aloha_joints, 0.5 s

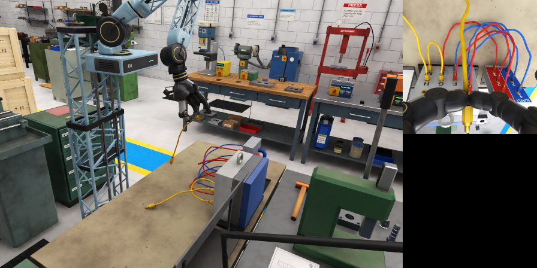R joints -19 47 -47 137 -73 -43 -20, 545 -145 345, 32 8 -94, 10 99 12, 0, tips 0 -15 157, 30 95 177, 0 8 160, -30 94 176. Torso joints 878. Base. Camera 925 -1160 746, -29 87 -40, 94 34 5
[-0.327, 0.815, -0.820, 2.392, -1.274, -0.742, -0.346, 0.00, 0.000, -0.015, 0.157, 0.030, 0.095, 0.177, 0.000, 0.008, 0.160, -0.030, 0.094, 0.176, 0.878, 0.000, 0.000, 0.000]

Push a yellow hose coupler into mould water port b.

[-0.043, 0.979, -0.786, 2.189, -1.438, -0.902, -0.306, 0.00, 0.000, -0.010, 0.155, 0.030, 0.094, 0.177, 0.000, 0.001, 0.156, -0.030, 0.094, 0.177, 0.878, 0.000, 0.000, 0.000]
